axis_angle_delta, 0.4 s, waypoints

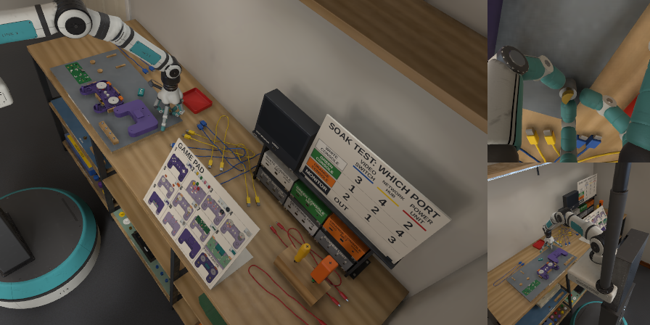R 714 -159 826, 0 0 -100, 85 -53 0, 23, tips 0 -20 132, 113 -36 129, 12 16 133, -11 16 133, -112 -37 130. Base. Camera 40 -1109 1983, 51 37 -78, 73 -66 17

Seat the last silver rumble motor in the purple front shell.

position: 0.0 0.0 0.0; gripper: 0.9; thumb: 0.0 0.5 0.0; index: 0.0 -0.1 0.0; middle: -0.5 -0.7 0.0; ring: 0.3 -0.4 -0.1; little: -0.1 0.0 -0.1
base: 0.0 0.0 0.0
